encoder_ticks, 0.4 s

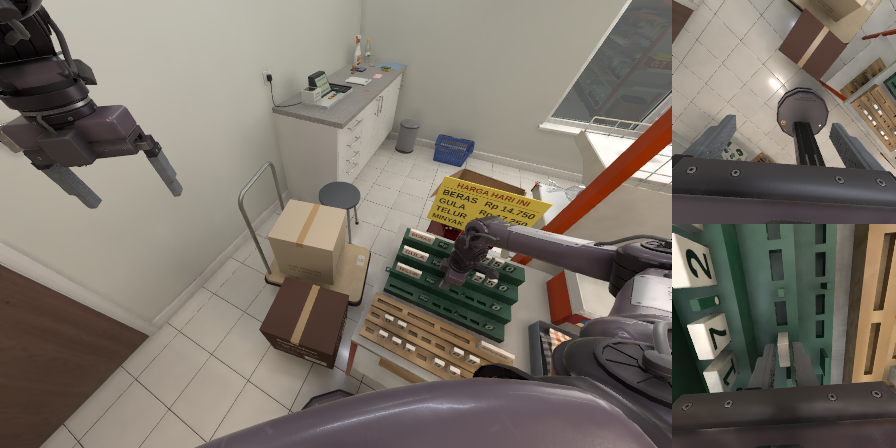R joints 52 70 -86 77 -56 -6 46, 402 -484 100, -1 -1 -100, -76 65 0, 19. L joints 156 28 -139 94 -81 54 135, 475 227 596, 0 0 -100, 0 -100 0, 110. Torso joints 899. Base. Head -14 48. Camera 132 -21 828, 65 -16 -74, -24 -97 0
2641,2846,1066,2925,1407,1984,2569,19,3823,2361,462,3122,1131,2658,3590,110,899,0,0,2048,1892,2593

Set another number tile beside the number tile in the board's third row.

2647,2858,1071,2941,1396,1982,2573,26,3824,2362,462,3123,1130,2658,3590,110,899,0,0,2048,1893,2593
